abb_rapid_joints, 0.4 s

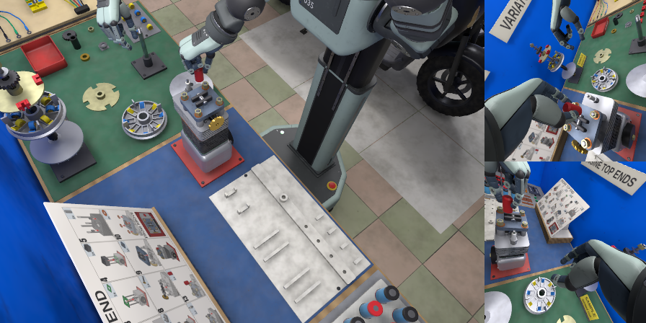R joints 138 43 31 92 15 -40 -54, 536 -201 303, -22 26 -94, 76 64 0, 14, tips 12 21 104, 13 58 105, 5 37 62, -9 34 55. L joints 137 13 64 112 47 -2 -17, 463 -27 314, 0 0 -100, -87 49 0, 7, tips 13 -25 104, 13 -51 106, 5 -38 53, -9 -36 47. Torso joints 824. Base. Camera 723 452 880, -31 -37 -88, -80 59 4
T_ROB_R: MoveAbsJ [138.0,42.8,30.7,92.0,15.2,-40.3,-53.6], vmax, fine, tool0;
T_ROB_R: g_MoveTo 14.0;
T_ROB_R: Set_thumb [12.0,21.0,104.3];
T_ROB_R: Set_index [13.1,58.4,105.0];
T_ROB_R: Set_middle [5.3,36.7,62.4];
T_ROB_R: Set_ring [-8.7,34.0,55.0];
T_ROB_L: MoveAbsJ [137.3,13.4,64.3,112.0,47.5,-2.4,-16.6], vmax, fine, tool0;
T_ROB_L: g_MoveTo 7.3;
T_ROB_L: Set_thumb [13.0,-24.7,104.2];
T_ROB_L: Set_index [13.2,-51.2,105.6];
T_ROB_L: Set_middle [5.4,-37.9,52.9];
T_ROB_L: Set_ring [-9.0,-35.9,46.9];
Set_torso [824.2];
Set_base [0.0,0.0,0.0];

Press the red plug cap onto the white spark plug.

T_ROB_R: MoveAbsJ [138.0,42.8,30.7,92.1,15.2,-40.2,-53.5], vmax, fine, tool0;
T_ROB_R: g_MoveTo 13.6;
T_ROB_R: Set_thumb [11.9,20.9,104.4];
T_ROB_R: Set_index [13.8,58.1,105.1];
T_ROB_R: Set_middle [5.2,36.9,61.7];
T_ROB_R: Set_ring [-8.7,33.8,54.8];
T_ROB_L: MoveAbsJ [134.6,6.3,64.1,105.2,46.6,-1.8,-15.8], vmax, fine, tool0;
T_ROB_L: g_MoveTo 0.0;
T_ROB_L: Set_thumb [14.0,-36.6,100.5];
T_ROB_L: Set_index [14.5,-40.6,102.4];
T_ROB_L: Set_middle [5.4,-37.9,52.8];
T_ROB_L: Set_ring [-9.0,-36.0,46.9];
Set_base [0.0,-0.1,0.0];
